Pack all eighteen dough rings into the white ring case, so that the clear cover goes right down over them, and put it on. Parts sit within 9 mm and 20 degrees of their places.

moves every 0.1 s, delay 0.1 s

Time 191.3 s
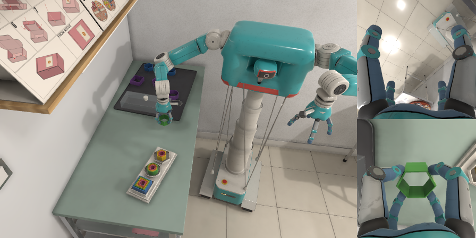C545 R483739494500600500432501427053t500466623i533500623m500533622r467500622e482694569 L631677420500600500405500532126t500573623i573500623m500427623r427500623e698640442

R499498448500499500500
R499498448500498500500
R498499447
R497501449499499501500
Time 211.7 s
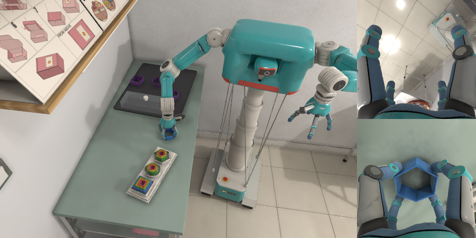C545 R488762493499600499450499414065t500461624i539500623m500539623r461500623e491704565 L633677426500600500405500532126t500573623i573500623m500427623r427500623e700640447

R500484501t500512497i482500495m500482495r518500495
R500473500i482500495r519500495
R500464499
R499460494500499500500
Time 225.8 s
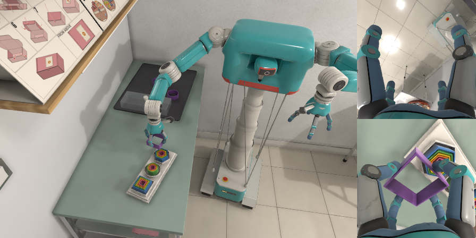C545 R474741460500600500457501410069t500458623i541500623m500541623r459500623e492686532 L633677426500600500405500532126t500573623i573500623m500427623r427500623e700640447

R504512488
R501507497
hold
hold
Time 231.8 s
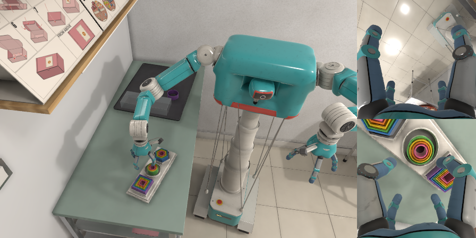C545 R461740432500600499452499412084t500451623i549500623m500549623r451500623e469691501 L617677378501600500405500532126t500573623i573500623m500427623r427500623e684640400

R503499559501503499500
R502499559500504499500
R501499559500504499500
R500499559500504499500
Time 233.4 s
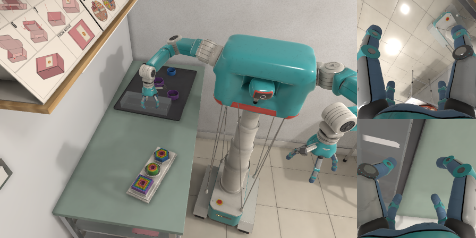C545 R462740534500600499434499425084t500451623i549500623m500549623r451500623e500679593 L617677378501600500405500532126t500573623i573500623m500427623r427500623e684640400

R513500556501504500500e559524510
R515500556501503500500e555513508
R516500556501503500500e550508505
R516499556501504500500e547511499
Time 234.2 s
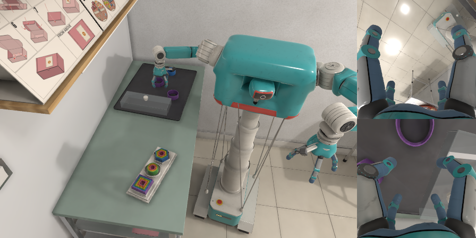C545 R475740584500600499426500432084t500451623i549500623m500549623r451500623e544692598 L617677378501600500405500532126t500573623i573500623m500427623r427500623e684640400

R514499556501504500500e516498498
R513499557501504500500e510500498
R513500556500503500500e506498500
R513500556500503500500e500499501
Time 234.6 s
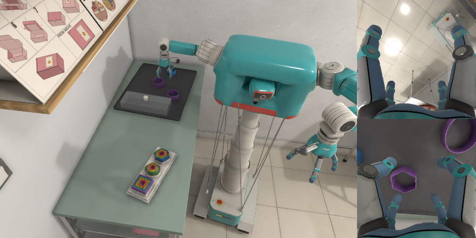C545 R481740609500600500422500437084t500451623i549500623m500549623r451500623e552693596 L617677378500600500405500532126t500573623i573500623m500427623r427500623e684640400

R512498557501504500500e495497503
R511499556501504500500e490495504
R511501556501503500500e485496504
R510508551501503500500e482495505
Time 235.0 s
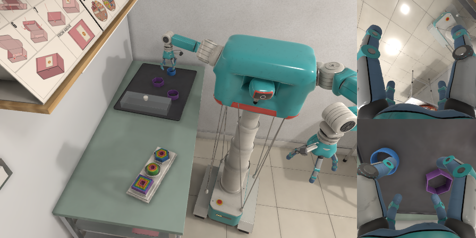C545 R486740634500600499419500441084t500451623i549500623m500549623r451500623e550691598 L617677378500600500405500532126t500573623i573500623m500427623r427500623e684640400

R509515543501503500500e480498503
R506517529e482504499
R502517512e488507497
R500510503
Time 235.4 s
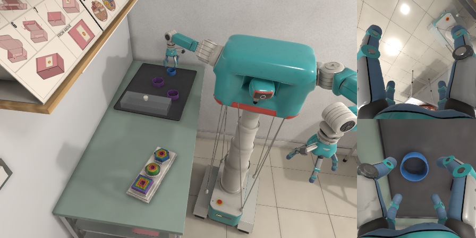C545 R490746650500600499417500444084t500451623i549500623m500549623r451500623e541691599 L617677378500600500405500532126t500573623i573500623m500427623r427500623e684640400

hold
R500500500
hold
R499500500t500505500i496500500m500496500r504500500
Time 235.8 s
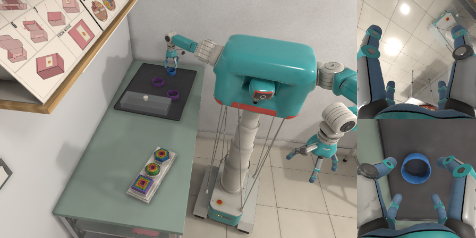C545 R490748651500600500417500444084t500451623i549500623m500549623r451500623e540692598 L617677378500600500405500532126t500573623i573500623m500427623r427500623e684640400

R499505501i495500500m500495500r505500500
R499512501t500502500i497500500m500497500r502500500
R498520501t500506500i491500500m500491500r508500500
R499523500t500502500i497500500m500497500r503500500
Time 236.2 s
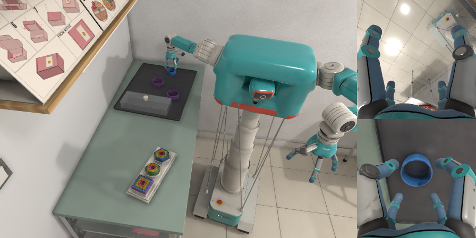C545 R489752651500600500417500444077t500455623i545500623m500545623r454500623e539692598 L617677378500600500405500532126t500573623i573500623m500427623r427500623e684640400

R500520500t500507499i491500499m500491499r510500499
R500514501t500498500i503500500m500503500r498500500
R500507500
hold
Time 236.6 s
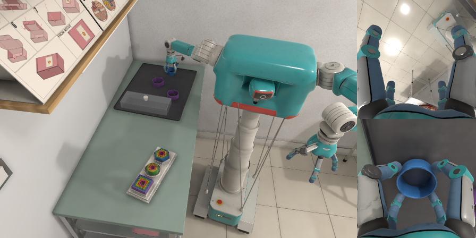C545 R489760651500600500418500443068t500459623i541500623m500540623r459500623e536695597 L617677378500600500405500532126t500573623i573500623m500427623r427500623e684640400

hold
Ri501500500
hold
hold
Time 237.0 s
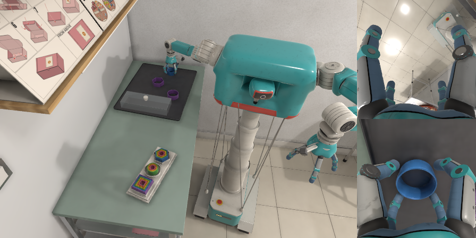C545 R489760651500600500418500443074t500456623i544500623m500544623r456500623e536695596 L617677378500600500405500532126t500573623i573500623m500427623r427500623e684640400

R500500500
hold
hold
hold
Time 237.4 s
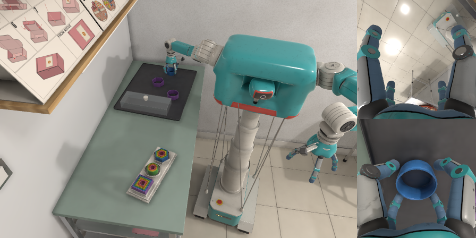C545 R489761651500600500417500444074t500456623i544500623m500544623r456500623e536695596 L617677378500600500405500532126t500573623i573500623m500427623r427500623e684640400

Rt500508500i492500500m500492500r508500500
Rt500502500i497500500m500497500r503500500
Rt500506499i490500499m500490499r510500499
R500497500t500505500i495500500m500495500r505500500
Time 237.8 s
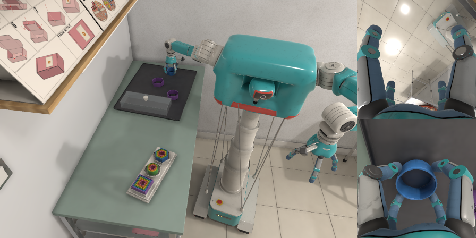C545 R489761651500600500417500444066t500460623i540500623m500540623r460500623e536695596 L617677378500600500405500532126t500573623i573500623m500427623r427500623e684640400

R500490500i495500500m500495500r505500500
R500481500t500501500i498500500m500498500
R500468500t500505499i490500498m500491498r510500498
R500458497t500510498i484500496m500484496r516500496
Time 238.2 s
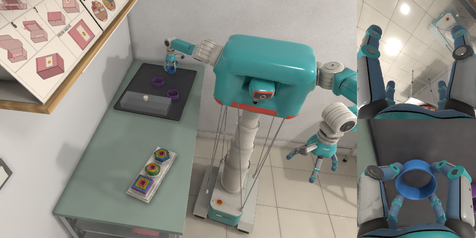C545 R489755651500600500417500444061t500462623i537500623m500537623r463500623e537694597 L617677378500600500405500532126t500573623i573500623m500427623r427500623e684640400

R497459484t500512497i482500495m500482495r518500495
R494466468e518505497
R492480455m500484496
R491491448
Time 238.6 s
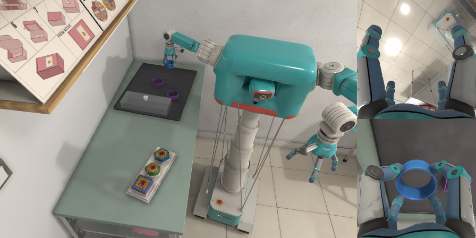C545 R487739641500600501417501444058t500463623i536500623m500535623r464500623e544692598 L617677378500600500405500532126t500573623i573500623m500427623r427500623e684640400

R490497446
R490499446
R489500446e500520485
R488500446e496520485
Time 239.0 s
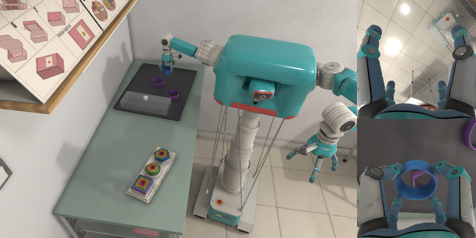C545 R483738617500600501417501444058t500463623i536500623m500535623r464500623e549699593 L617677378500600500405500532126t500573623i573500623m500427623r427500623e684640400

R487499447e495512491
R487499447e494505497
R487499447e492498503
R486499448e488494507
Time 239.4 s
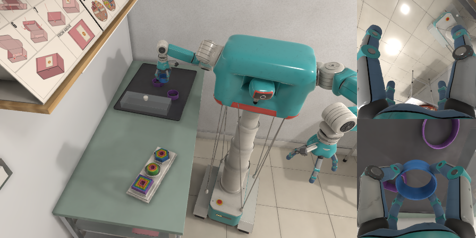C545 R477738593500600501417501444058t500463623i536500623m500535623r464500623e548705589 L617677378500600500405500532126t500573623i573500623m500427623r427500623e684640400

R486499448e482493507
R485499447e476496504
R485499448e470497503
R484499448e465496502
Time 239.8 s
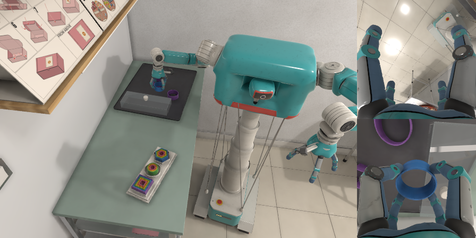C545 R471738570500600501417500444058t500463623i536500623m500535623r464500623e540703591 L617677378500600500405500532126t500573623i573500623m500427623r427500623e684640400

R484498448e460491502
R484498448e457491498
R486499447e454490495
R488499447e450485493
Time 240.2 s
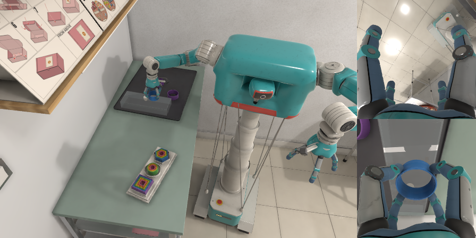C545 R464738547500600501417500444058t500463623i536500623m500535623r464500623e522700591 L617677378500600500405500532126t500573623i573500623m500427623r427500623e684640400

R492499446e450484489
R496498446e452487483
R500498446e455490477
R504498446499500499500e457490473
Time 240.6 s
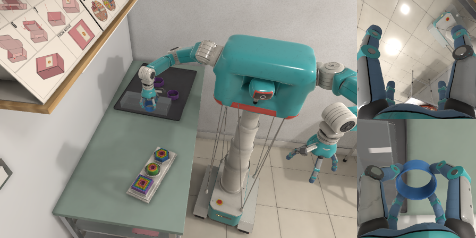C545 R461738523500600501417500444058t500464623i536500623m500535623r464500623e500694586 L617677378500600500405500532126t500573623i573500623m500427623r427500623e684640400

R506499447e462497467
R507499446e466504461
R507498446e466499458
R507498446e470500455
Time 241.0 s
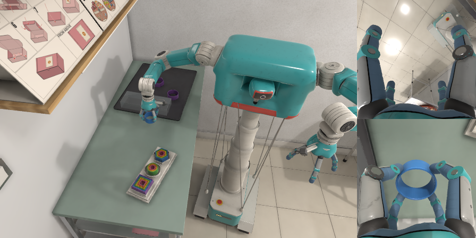C545 R464738499500600500417500444058t500464623i536500623m500535623r464500623e483692571 L617677378500600500405500532126t500573623i573500623m500427623r427500623e684640400

R507498446e477507451
R507498446e480505449
R507498446e482500448
R506498446
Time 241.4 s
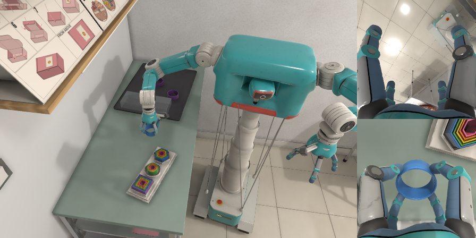C545 R467738475500600501417500444058t500464623i536500623m500535623r464500623e471693549 L617677378500600500405500532126t500573623i573500623m500427623r427500623e684640400

R505498446
R506499446e497504445
R505499446e498498446
R504499446e503499447
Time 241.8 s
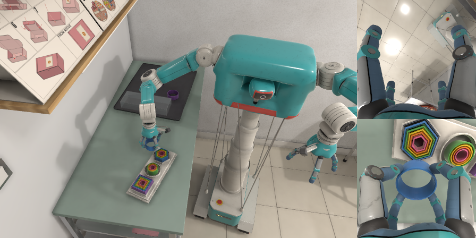C545 R469738451500600501417500444058t500464623i536500623m500535623r464500623e468695525 L617677378500600500405500532126t500573623i573500623m500427623r427500623e684640400

R504504451
R503510459
R502513474
R502512487
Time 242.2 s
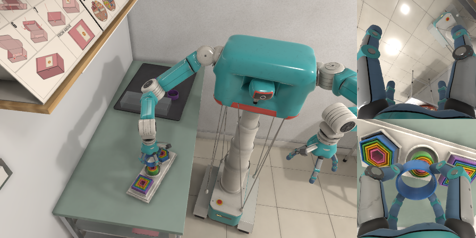C545 R470742430500600500417501444058t500464623i536500623m500535623r464500623e471695504 L617677378500600500405500532126t500573623i573500623m500427623r427500623e684640400

R501507496
hold
hold
hold
hold
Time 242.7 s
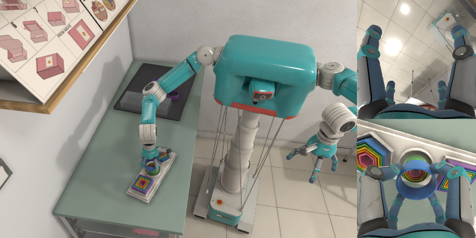C545 R470745428500600500417500444058t500464623i536500623m500535623r464500623e473697500 L617677378500600500405500532126t500573623i573500623m500427623r427500623e684640400

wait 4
R501502502
R501506503
R501510502
R501512501
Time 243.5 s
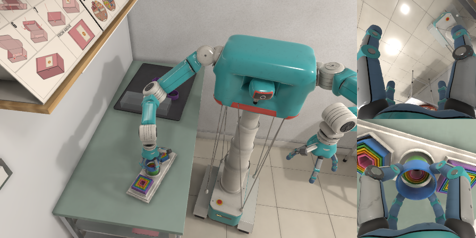C545 R470747429500600500417500444058t500464623i536500623m500535623r464500623e473697501 L617677378500600500405500532126t500573623i573500623m500427623r427500623e684640400

R501513501
R500514501
R500514501
R501511500
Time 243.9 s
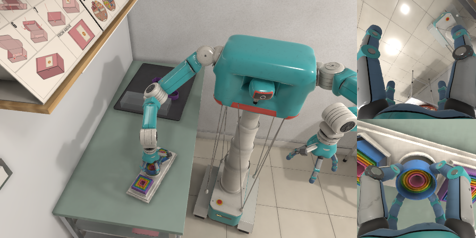C545 R470754429500600500417500444058t500464623i536500623m500535623r464500623e474699501 L617677378500600500405500532126t500573623i573500623m500427623r427500623e684640400

R500505500
hold
R500499501
hold
Rt500508498i487501497m500488497r513501497
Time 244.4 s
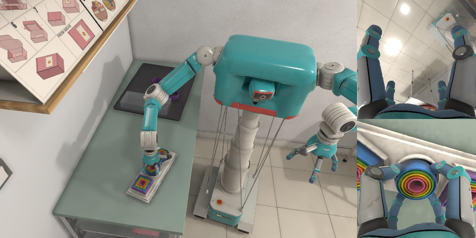C545 R470756429500600500417500444058t500463623i536500623m500536623r464500623e475701501 L617677378500600500405500532126t500573623i573500623m500427623r427500623e684640400

Rt500503499i496500499m500496499r504500499
R500498501500499500500t500499500i501500500m500501500r499500500
Rt500498500i502500500m500502500r498500500
R501497501500500500500t500497500i503500500m500503500r497500500
R501490500t500496500i504500500m500504500r496500500
R500481501t500489500i511500500m500512500r488500500
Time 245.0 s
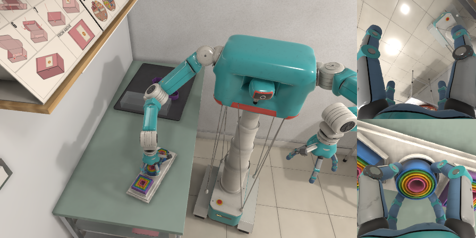C545 R471756429500600500417500443063t500461623i538500623m500538623r462500623e475700501 L617677378500600500405500532126t500573623i573500623m500427623r427500623e684640400

R499471506i511500500
R499464514
R498469530m500504500
R497480545
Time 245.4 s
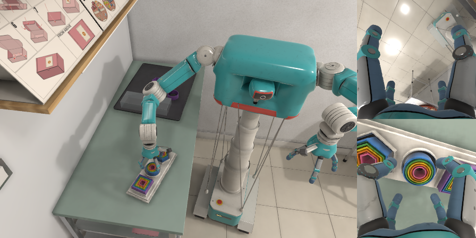C545 R470745431500600500417500444084t500451623i549500623m500548623r451500623e472697504 L617677378500600500405500532126t500573623i573500623m500427623r427500623e684640400

R496491553
R496497554
R496499554
R495499554
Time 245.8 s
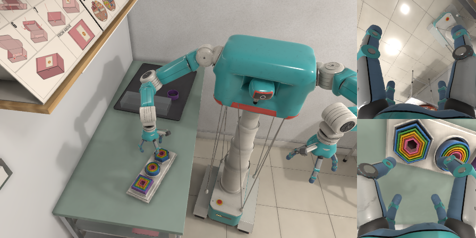C545 R469740453500600500417500444086t500450623i550500623m500550623r450500623e467694525 L617677378501600500405500532126t500573623i573500623m500427623r427500623e684640400

R495499554
R495499554500499500500
R494499554
R494499554
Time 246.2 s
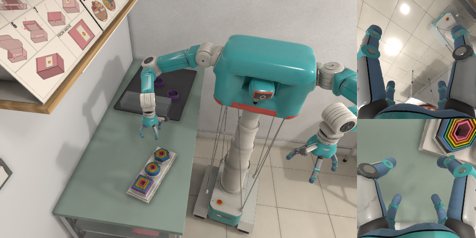C545 R467740476500600500418500443086t500450623i550500623m500550623r450500623e467686549 L617677378501600500405500532126t500573623i573500623m500427623r427500623e684640400

R494499554
R493499554
R493500554
R493500554
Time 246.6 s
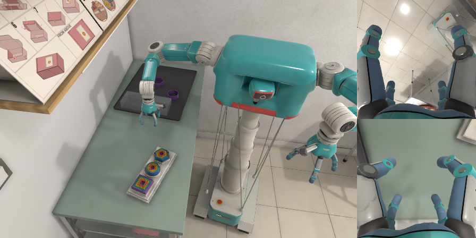C545 R464739500500600499418500442086t500450623i550500623m500550623r450500623e475677571 L617677378501600500405500532126t500573623i573500623m500427623r427500623e684640400

R494499555e536494540
R496499555e543506537
R499500554500499501500e550518531
R502500554e553524524
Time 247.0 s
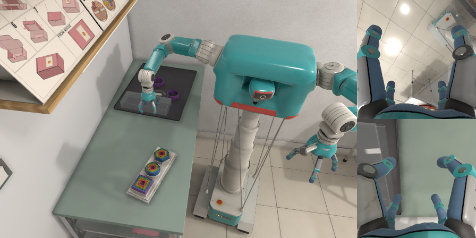C545 R461739523500600499418500442086t500450623i550500623m500550623r450500623e491675589 L617677378501600500405500532126t500573623i573500623m500427623r427500623e684640400

R504499554e553524518
R505499553e551523512
R505500554e548522506
R505500554501499500500e542519502
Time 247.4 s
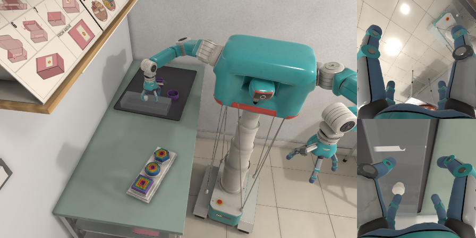C545 R462739547500600499419499442086t500450623i550500623m500550623r450500623e515685598 L617677378501600500405500532126t500573623i573500623m500427623r427500623e684640400

R505500554e535508503
R504500554e529504502
R503499554e524507498
R503499553e519506498
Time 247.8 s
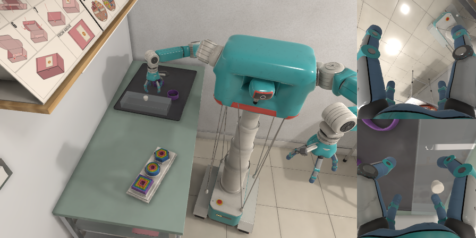C545 R464740571500600499419500441086t500450623i550500623m500550623r450500623e532690599 L617677378500600500405500532126t500573623i573500623m500427623r427500623e684640400

R503500553e514499501
R502500554e509501500
R502500553501499500500e504499500
R502502552e500500500
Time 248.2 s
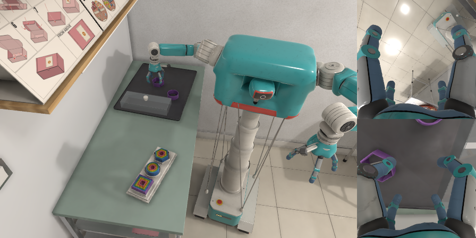C545 R466740595500600499419500441086t500450623i550500623m500550623r450500623e538691599 L617677378500600500405500532126t500573623i573500623m500427623r427500623e684640400

R502508547e497504498
R501516538e495505497
R500517523e496504498
R500515510
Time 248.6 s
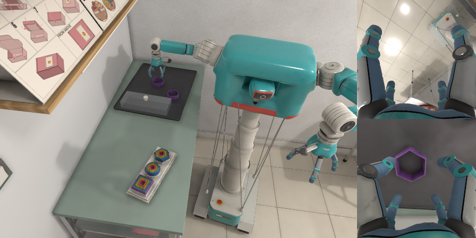C545 R466744615500600499420500440086t500450623i550500623m500550623r450500623e537692598 L617677378500600500405500532126t500573623i573500623m500427623r427500623e684640400

R500508503
hold
hold
hold
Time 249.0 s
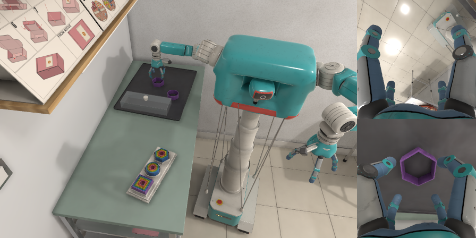C545 R466748618500600500420500440086t500450623i550500623m500550623r450500623e536693598 L617677378500600500405500532126t500573623i573500623m500427623r427500623e684640400

hold
R500499499
R500500499
hold
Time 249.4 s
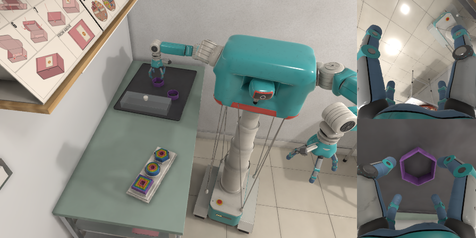C545 R466748618500600500420500440086t500450623i550500623m500550623r450500623e536693598 L617677378500600500405500532126t500573623i573500623m500427623r427500623e684640400

hold
hold
R500505499
R500513498
